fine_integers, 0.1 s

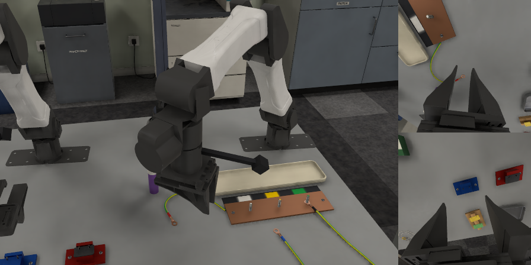R 399 -296 115, -4 2 -100, -3 100 2, 75. L 360 69 76, -9 2 -100, 89 -46 -9, 27. Camera 907 -19 594, -84 10 -54, 12 99 1
39886,-29627,11506,455,-31059,-254,7500,35965,6886,7631,-26265,-16033,973,2750

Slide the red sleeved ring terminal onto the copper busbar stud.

39885,-29627,11506,455,-31059,-254,7500,34369,3763,7048,-27951,-12706,1202,2750
